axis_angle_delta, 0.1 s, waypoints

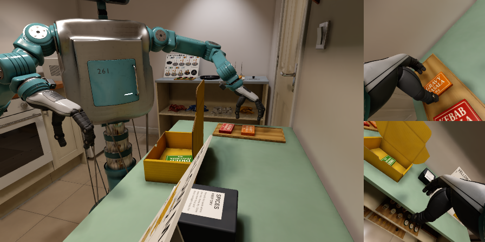R 516 -201 951, 8 7 -99, 74 67 10, 69, tips 15 5 124, 21 89 125, 4 89 125. L 446 488 873, 0 1 -100, -78 -63 -1, 75, tips 16 -2 124, 21 -92 126, 4 -92 126. Base. Camera 1070 -207 1162, -82 47 -32, 50 86 -3

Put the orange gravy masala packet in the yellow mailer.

right position: 0.0 0.0 0.0; rotation: 0.05 0.29 0.95 0.8; gripper: 7.0; thumb: 0.0 0.0 0.0; index: 0.0 -0.1 0.0; middle: 0.0 0.0 0.0
left position: 0.0 0.4 -1.3; rotation: -0.10 -0.06 0.99 2.6; gripper: 7.5; thumb: 0.0 0.0 0.0; index: 0.0 0.0 0.0; middle: -0.1 0.0 0.0
base: 0.0 0.0 0.0
